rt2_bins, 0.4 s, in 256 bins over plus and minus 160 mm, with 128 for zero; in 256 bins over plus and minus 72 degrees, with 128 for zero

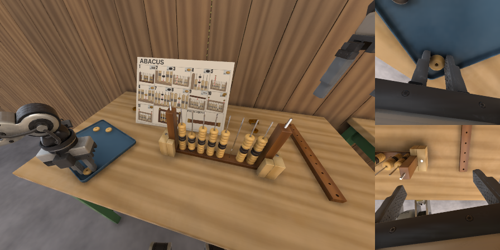R 370 -330 286, 0 0 -100, 0 -100 0, 110. L 338 340 18, 0 1 -100, 29 -96 -1, 24. Base. Head 1 41. Camera 124 2 401, 76 1 -66, 2 -100 0

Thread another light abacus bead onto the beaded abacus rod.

0 128 128 128 128 128 128 0 135 100 172 128 128 132 220 128 128 128 128 128
